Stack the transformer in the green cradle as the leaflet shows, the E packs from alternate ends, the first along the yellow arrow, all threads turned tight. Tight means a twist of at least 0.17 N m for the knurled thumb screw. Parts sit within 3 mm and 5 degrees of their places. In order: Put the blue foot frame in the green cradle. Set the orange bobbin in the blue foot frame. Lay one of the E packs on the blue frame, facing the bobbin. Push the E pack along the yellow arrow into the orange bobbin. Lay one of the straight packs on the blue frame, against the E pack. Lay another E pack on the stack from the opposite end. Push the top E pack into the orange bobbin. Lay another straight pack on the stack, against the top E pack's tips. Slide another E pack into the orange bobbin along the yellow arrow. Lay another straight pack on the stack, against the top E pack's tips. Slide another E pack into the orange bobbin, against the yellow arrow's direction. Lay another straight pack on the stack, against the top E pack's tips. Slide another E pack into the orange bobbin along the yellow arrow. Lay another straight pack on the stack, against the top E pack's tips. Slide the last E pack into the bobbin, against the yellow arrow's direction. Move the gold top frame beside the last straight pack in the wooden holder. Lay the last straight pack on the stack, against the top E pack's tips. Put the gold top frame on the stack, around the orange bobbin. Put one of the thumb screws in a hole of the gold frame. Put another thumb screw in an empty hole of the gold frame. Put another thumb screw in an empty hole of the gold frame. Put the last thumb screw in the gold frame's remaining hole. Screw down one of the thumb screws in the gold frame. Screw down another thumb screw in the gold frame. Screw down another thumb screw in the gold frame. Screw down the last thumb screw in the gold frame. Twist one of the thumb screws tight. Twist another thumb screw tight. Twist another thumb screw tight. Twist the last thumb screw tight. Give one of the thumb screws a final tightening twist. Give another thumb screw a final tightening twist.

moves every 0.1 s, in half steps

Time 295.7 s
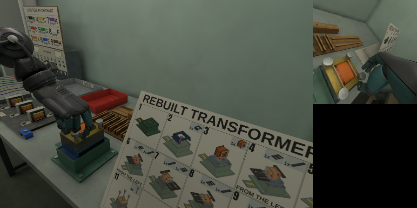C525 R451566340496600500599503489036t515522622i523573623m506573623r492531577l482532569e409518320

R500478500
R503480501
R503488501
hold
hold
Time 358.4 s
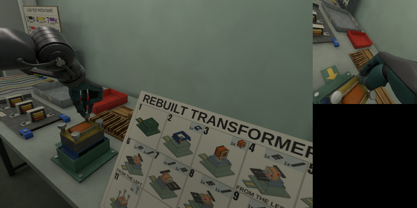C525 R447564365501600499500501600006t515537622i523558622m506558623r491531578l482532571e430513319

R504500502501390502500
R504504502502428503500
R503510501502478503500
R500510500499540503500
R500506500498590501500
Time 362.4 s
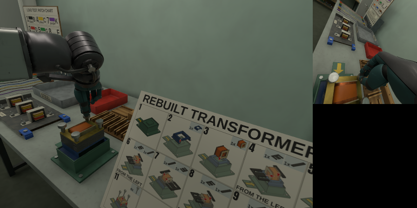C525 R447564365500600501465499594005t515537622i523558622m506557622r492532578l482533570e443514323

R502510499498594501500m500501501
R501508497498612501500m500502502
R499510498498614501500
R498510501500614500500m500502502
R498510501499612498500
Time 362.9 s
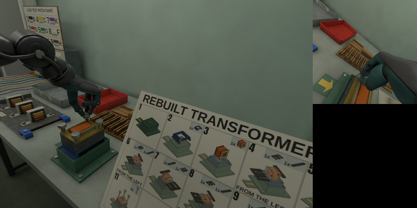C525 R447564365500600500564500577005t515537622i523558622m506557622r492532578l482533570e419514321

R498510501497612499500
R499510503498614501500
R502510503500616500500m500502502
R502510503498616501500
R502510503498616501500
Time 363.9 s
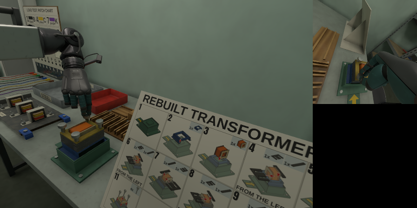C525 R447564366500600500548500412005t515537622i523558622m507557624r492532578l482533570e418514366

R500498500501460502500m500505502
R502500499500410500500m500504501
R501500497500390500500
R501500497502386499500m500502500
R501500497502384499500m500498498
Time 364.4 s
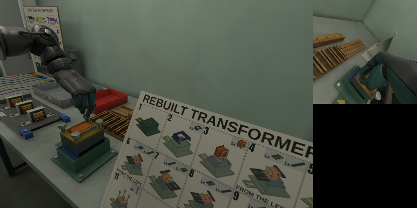C525 R447564366499600499598501481007t515537622i523558622m507561625r492532578l482533570e408513349

R501500497502384499500m499497498
R501500497503384501500
R501498497503384501500m500498499
R503498498504388500500
R504500500504390500500
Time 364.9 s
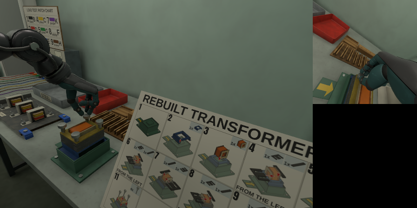C525 R447564365500600498562502578006t515537622i523558622m507559623r492532578l482533570e415513323

R506500499503388501500
R506498499503386501500
R506498501503384501500
R504500502501386502500
R504504502502424503500
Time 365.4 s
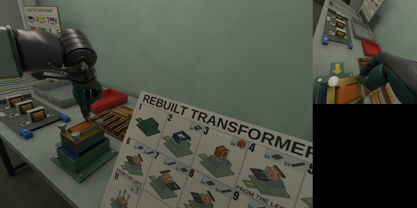C525 R447564365501600500464501593006t515537622i523558622m507558623r492532578l482533570e440513322

R503510501
R500510500499534503500
R499510498498586501500
R501508497498610501500m500501501
R501510497498616501500
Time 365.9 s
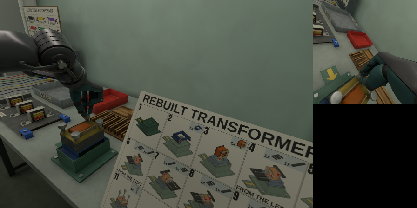C525 R447564365500600500521500598006t515537622i523558622m507559622r492532578l482533570e431514319

R500510500500614500500m499500501
R498510501500612500500
R498510501498612501500m499499502
R499510503498614501500
R499510503497616499500
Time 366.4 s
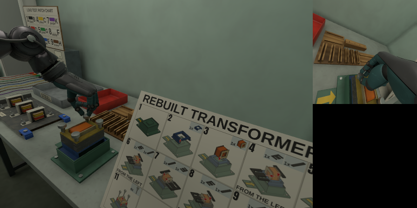C525 R447564365499600500596501527006t515537622i523558622m506558623r492532578l482533570e409514330

R500512504498616501500m501500501
R500512504498616501500
R500512504498618501500
R501512506498618501500m500502501
R503510505499614503500
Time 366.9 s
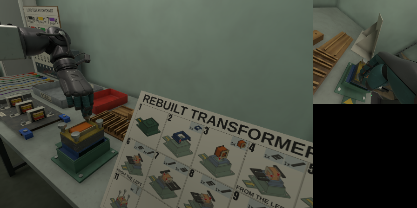C525 R447564365500600500567500426005t515537622i523558622m506557623r492532578l482533570e412514359

R503510505499580503500
R502510503498534501500
Rm500502501
hold
hold
R501500502m500501500
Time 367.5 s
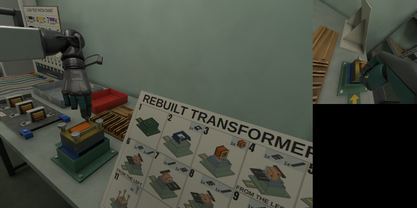C525 R447565366499600500547500412006t515538622i523558622m506559624r492532578l482533570e419515367

R501494502
R501494502501466502500
R500496500503418501500m500499499
R499498498502392499500m500498499
R501498497501386497500
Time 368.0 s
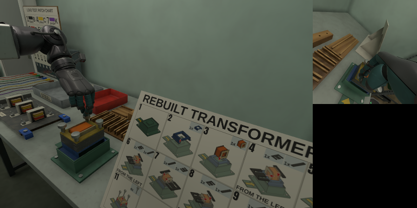C525 R447564366498600500590501456006t515537622i523558622m506559623r492532578l482533570e410513355

R501500497502384499500
R501500497502384499500
R502500496502384499500
R503498498503386501500
R503498498504388500500
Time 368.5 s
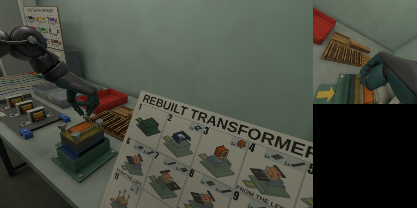C525 R446564365499600498580502560006t515537622i523558622m506558623r492532578l482533570e411513328

R503498498504388500500
R506500499503388501500
R507500500503388501500
R506498501503386501500
R504498502502384503500
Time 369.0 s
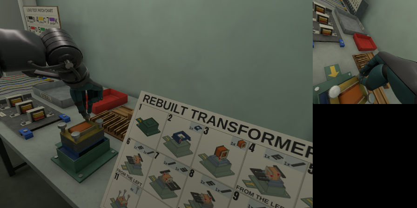C525 R447564365501600499484501599006t515537622i523558622m506558623r492532578l482533570e433513320

R506502501502414503500
R504510500501462502500
R500510500499522503500
R500510500499578503500
R501510497498608501500m500501501
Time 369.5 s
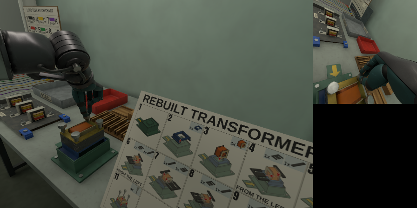C525 R447565365500600500495500600006t515537622i523558622m506558622r492532578l482533570e437514321

R501510497498616501500
R500510500498614501500
R500510500498612501500m500500501
R500510500500612500500
R500512500499614498500m500499501
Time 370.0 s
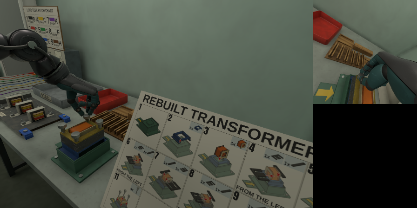C525 R447565365499600500585501552007t515537622i523558622m507561623r492532578l482533570e412514325

R501512502497618499500
R502506503498618501500m499497500
R502506503498618501500m499496499
R502506503497618499500m499495499
R503504505497616499500t502500500m500494498
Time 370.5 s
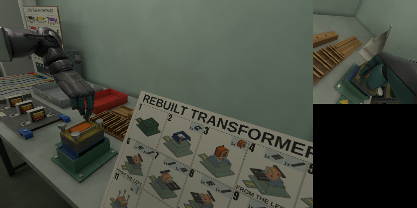C525 R447565365499600501585501447006t513537622i523556622m506560624r492532578l482533570e409515352

R503504505498616501500i501503500
R505502504498590501500t503500500
R504494502498544501500m500494498
R502492503m500494497
Rt500501500
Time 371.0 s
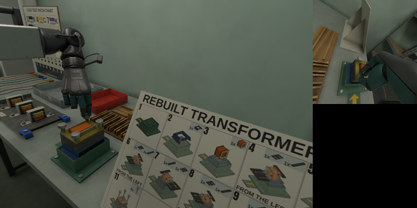C525 R447564366499600500547501412007t516537622i524559622m506559624r492532578l482533570e419514366

R501498502i500499500
Rm500499499
Rt499500500m500503501
R503500501500488500500t499496500i500503500m500507501
R502500499500466500500t499493500i500507501m500510501
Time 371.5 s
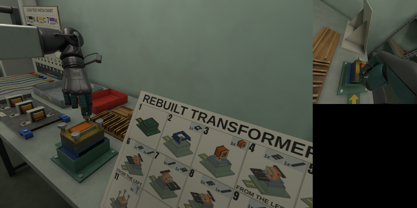C525 R447564366499600500553501415008t515536622i524559622m506559622r492532578l482533570e418514366

R502500499500440500500t500490500i500510501m500511501
R502498499500414500500t500491500i500510500m500510500
R502498499502398499500i500506500m500506500
R501500497502392499500
R502500496502392499500
